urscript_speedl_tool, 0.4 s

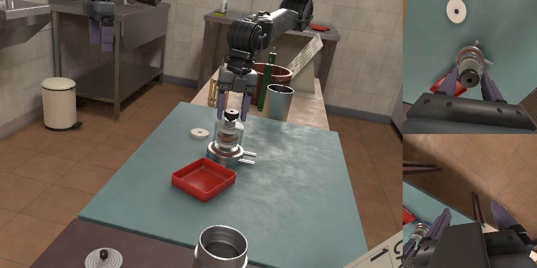R -270 252 1080, 0 100 0, -55 0 83, 94. L 123 359 899, 0 100 -1, 100 0 4, 53. Camera 492, 5 43 90, 99 -12 0

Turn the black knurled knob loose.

speedl(in_tool([0.000, 0.000, 0.000, 0.00, 0.00, 0.00]), a=5) # right
rq_move(0) # right
speedl(in_tool([0.000, 0.001, -0.002, 0.01, 0.02, 2.06]), a=5) # left
rq_move(111) # left
